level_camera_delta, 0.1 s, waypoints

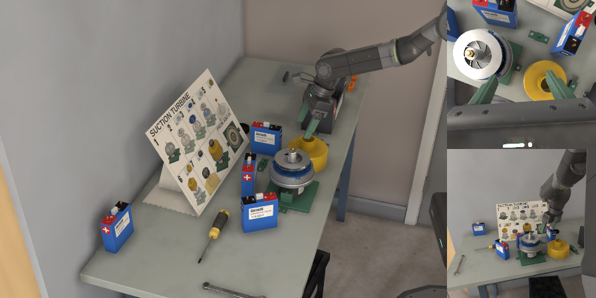R 221 943 1470, -34 94 -2, -11 -2 99, 84. Camera 1129, -2 57 82, 100 3 0

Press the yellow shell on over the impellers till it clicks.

R529551565496513537503
